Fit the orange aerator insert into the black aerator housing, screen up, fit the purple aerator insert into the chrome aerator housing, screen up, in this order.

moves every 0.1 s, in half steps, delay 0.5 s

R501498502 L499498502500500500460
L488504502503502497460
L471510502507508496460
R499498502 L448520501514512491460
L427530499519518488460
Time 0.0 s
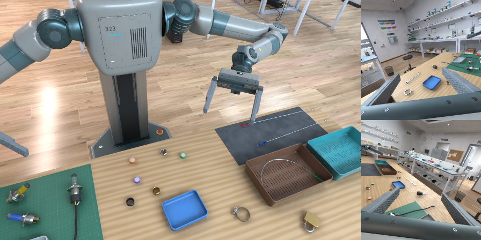C545 R407620320591521465466489406128e308646409 L541620376470519407405503532128e609616508

L406540500523520487484
L393546499524522484500
L385550502524522484500
L383552500524522484500
L381554501526522484500
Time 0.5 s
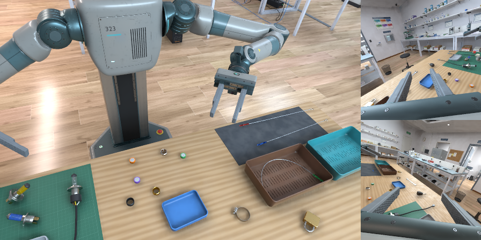C545 R407620320591522465466489406128e308646409 L534623375465526410407505537047e610616502

L383556500527522485500
L383558500526524484500
L385560500524524484500
L387564499524522484500
L391568498525522486500
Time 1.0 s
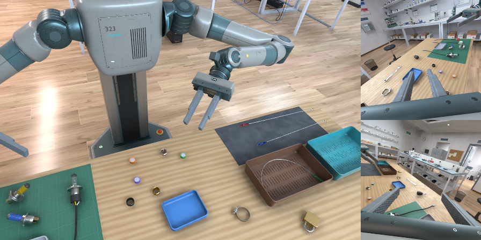C545 R407620320591522465466489406128e308646409 L511634375456545422415507552040e607619477

L396572496525522486500
L403576496524522484500e424514389
L417576494523520485500e427516405
L433572493519518488500
L454562493514512491500
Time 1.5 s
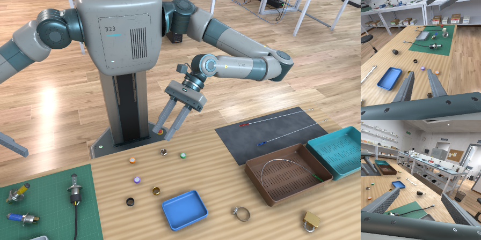C545 R407621320591522465466489406128e308646409 L487647374451563440425505566040e596621448

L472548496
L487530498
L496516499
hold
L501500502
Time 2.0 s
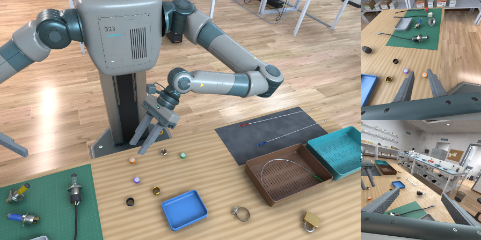C545 R407621320591522465466490406128e308646409 L470663372450576458436501577040e582624430

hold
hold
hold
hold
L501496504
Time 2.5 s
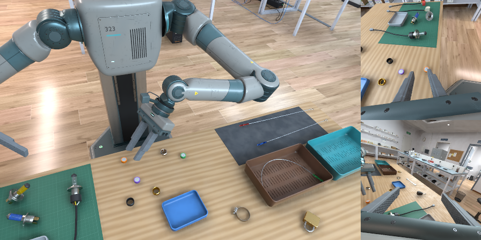C545 R407620320591522465466489406128e308646409 L468667372451577459436500577040e580627428

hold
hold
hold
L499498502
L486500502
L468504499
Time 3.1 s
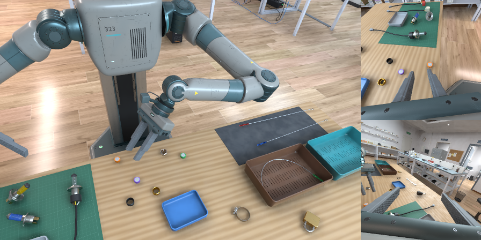C545 R407620320591521465466489406128e308646409 L468667372451577459436500577040e580626428

L445510498
L432514496
L432520498
L445524498
L465526500
L482522501
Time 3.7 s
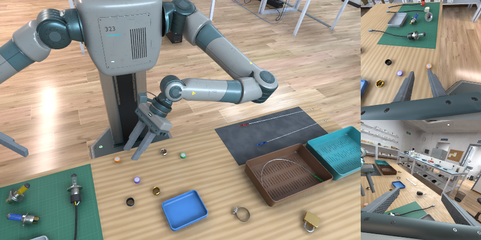C545 R407620320591522465466489406128e308646409 L464667372451577459436500577040e577628425

L492514502
hold
hold
hold
L501498502500500500475
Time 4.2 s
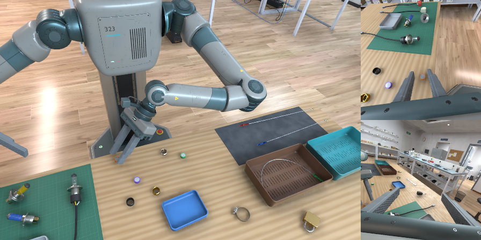C545 R407621320591522465466489406128e308646409 L453673371451577459436500577040e567632419

hold
hold
hold
L502496501
L504488501500500500495
L507476496500498500500
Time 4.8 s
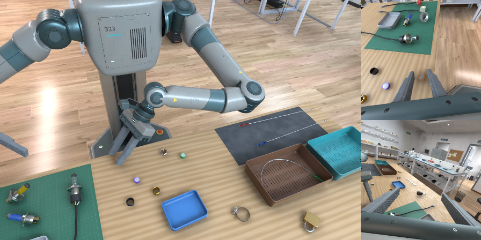C545 R407620320591521465466489406128e308646409 L453674371451577459436500577019e567633419

L516466483e505480496
L527460467500496500500
L541462443500496500500
L553466427500494500500
L562474414
L567482411498494501500
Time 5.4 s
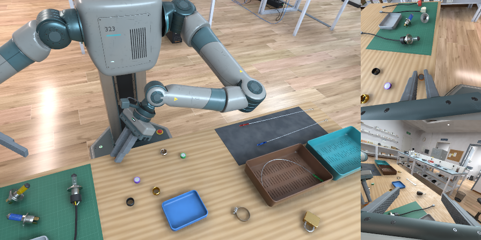C545 R407620320591521465466489406128e308646409 L453671370451577459436500577019e568631419

L569492410498494501500
L564500416498494501500
L555506427498494501500
L545510442
L532514461498496501500
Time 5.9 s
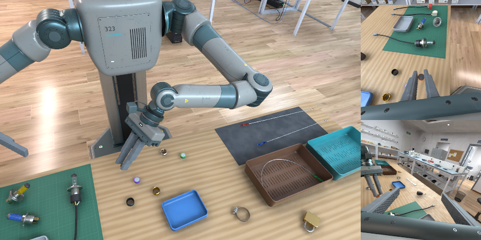C545 R407621320591521465466489406128e308646409 L464665355453577458433500575019e572624419

L520514477500496500500
L510510491
hold
hold
hold
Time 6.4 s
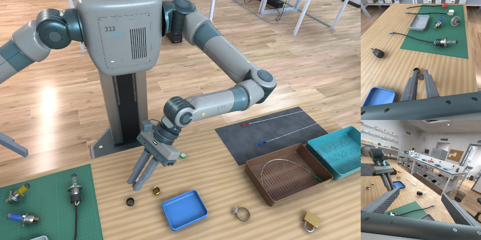C545 R407621320591522465466489406128e308646409 L475666340454577456431500572019e574622420

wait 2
L491500492
L480500483
L472502475
L471504473
L477508480
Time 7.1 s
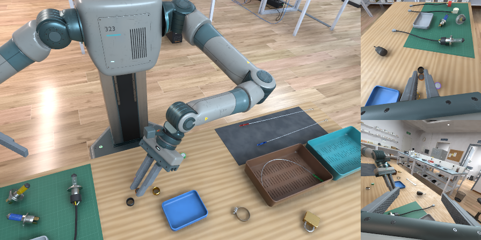C545 R407620320591521465466489406128e308646409 L476668338454577456430500571019e573623420

L485510486
L494510494
L499510498
L501512502
L501512504
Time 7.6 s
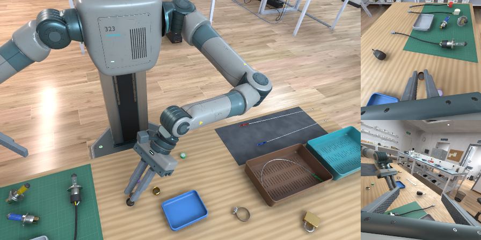C545 R407621320591521465466489406128e308646409 L471669333454577456430500572019e568623416

L501510504
L501504502
hold
hold
L499498502500500500521
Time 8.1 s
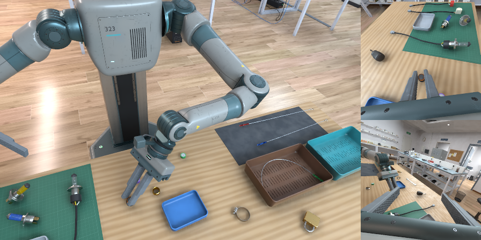C545 R407620320591521465466489406128e308646409 L470672332454577456430500571019e567625416

hold
hold
hold
hold
hold
L502486506
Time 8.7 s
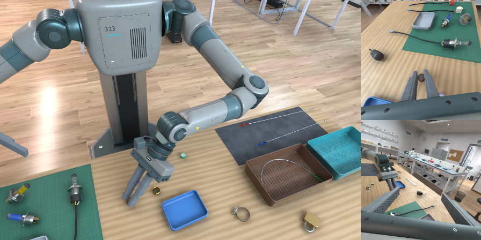C545 R407621320591521465466489406128e308646409 L470672332454577456430500571038e567625416

L504476511
L506464527499500498500
L512462545e520484511
L515466569501500498500e532492524
L519476584
L518490586502502499500
L517502576502502499500
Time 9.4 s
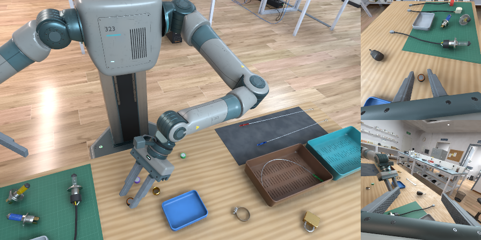C545 R407621320591521465466489406128e308646409 L470670333454577455430500571040e568624416

L511512555
L507518536
L504514520
hold
L502500506502500499500
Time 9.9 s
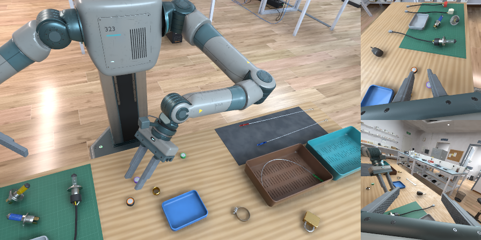C545 R407620320591521465466489406128e308646409 L473665347455578456430501571040e576623423

hold
hold
hold
L497506497
L491514492
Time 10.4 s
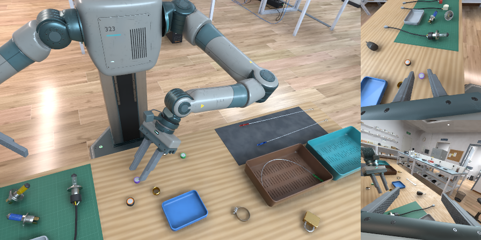C545 R407621320591521465466489406128e308646409 L474668353455578457430500572040e578625425

L488524489
L489526491
L494522494
L498516499
hold
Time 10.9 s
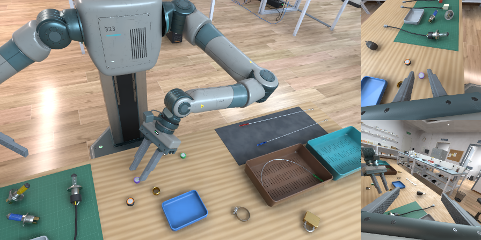C545 R407620320591521465466489406128e308646409 L474669353455579457430500572040e577625424

hold
hold
hold
L501498502500500500475
hold
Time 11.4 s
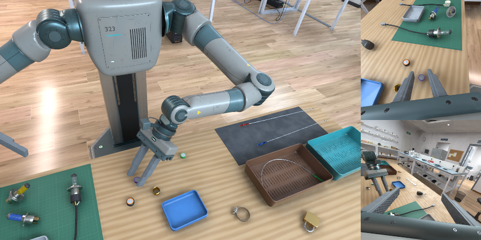C545 R407620320591521465466489406128e308646409 L472674351455579457430500572040e575628424

hold
hold
L503492503
L504482507498498501495
L512468519
L523460535500496500500
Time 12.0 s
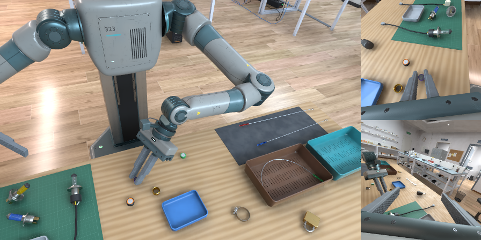C545 R407620320591521465466489406128e308646409 L472674351455579457430500572019e575628424

L540458555500494500500
L552462576500494500500
L566470593500494500500
L571478604500494500500
L572488606502494499500
L569498602502494499500
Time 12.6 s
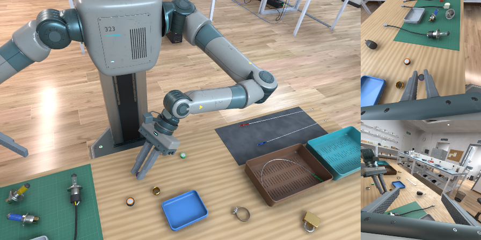C545 R407621320591521465466489406128e308646409 L475668355456578456429500570019e579625426

L563506591502494499500
L553512578502494499500
L541516559502494499500
L527518540500494500500
L515516523500496500500
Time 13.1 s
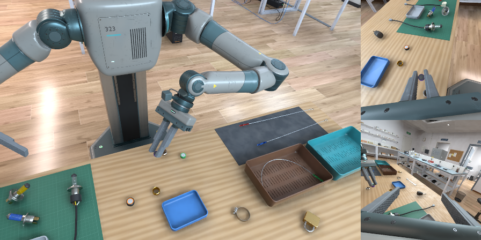C545 R407620320591521465466489406128e308646409 L490664375459578453425500567019e593622444

hold
hold
hold
hold
L491498492
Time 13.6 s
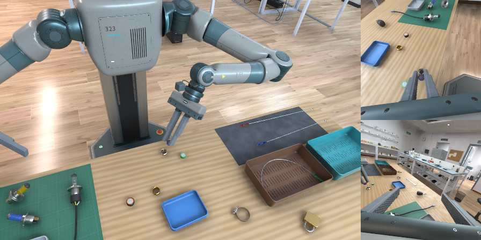C545 R407620320591521465466489406128e308646409 L498667387461579452423500563019e600623457

L482500481
L474502470
L474506468
L480508475
L487510485
L494512494
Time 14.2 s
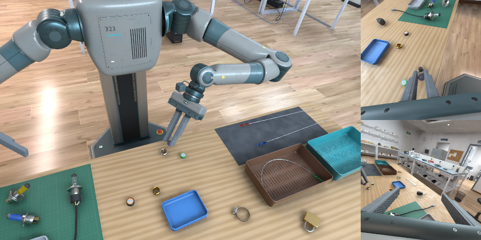C545 R407620320591521465466489406128e308646409 L497668386461579452423500563019e599624455

L498510501
L501512502
L501512502
L501510502
hold
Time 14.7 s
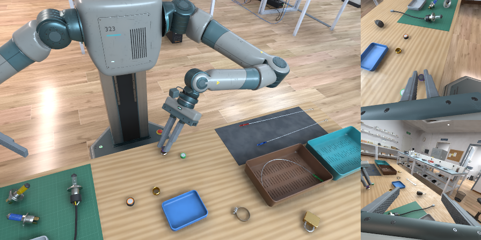C545 R407620320591521465466489406128e308646409 L493670381461579452422500563019e595626449

hold
hold
L501498502500500500521
hold
hold
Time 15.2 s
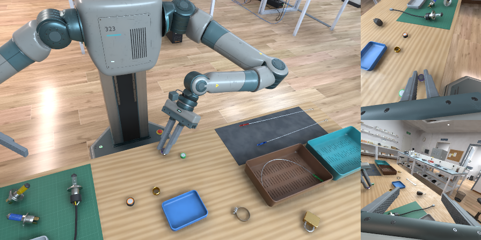C545 R407620320591522465466489406128e308646409 L493672381461579452423500563019e595627450

hold
hold
hold
L501486504
L502470506
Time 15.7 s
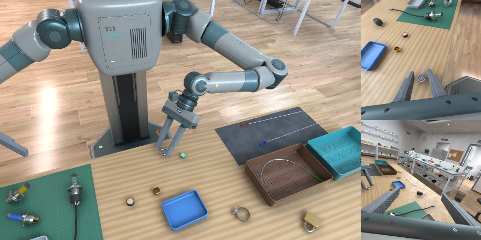C545 R407620320591521465466489406128e308646409 L493672381461579452423500563040e595627450

L505450509e508476498
L510434514
L518416524
L526404532
L531406539
L531418541
L526438536
L521454529
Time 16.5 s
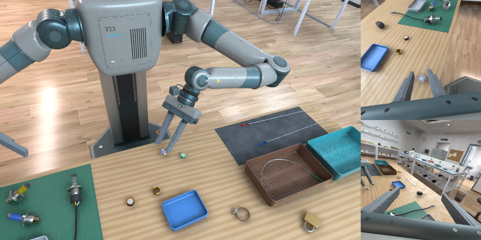C545 R407621320591521465466489406128e308646409 L494664382461579452422500563040e597621449

L514472519
hold
hold
hold
hold
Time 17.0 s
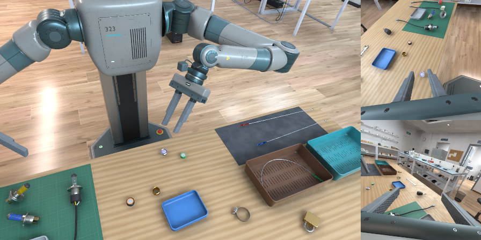C545 R407620320591521465466489406128e308646409 L499647389461579452422500563040e602609456

hold
hold
hold
hold
hold
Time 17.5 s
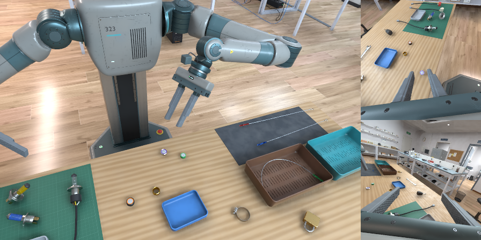C545 R407620320591521465466489406128e308646409 L501645390461579452423500563040e603608457

hold
hold
hold
hold
hold
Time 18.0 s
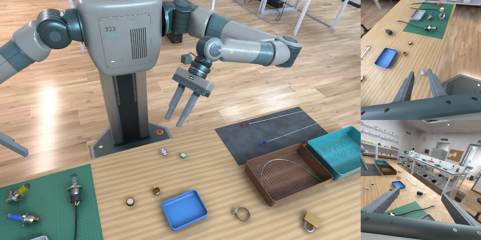C545 R407620320591521465466489406128e308646409 L501645390461579452423500563040e603608457

done
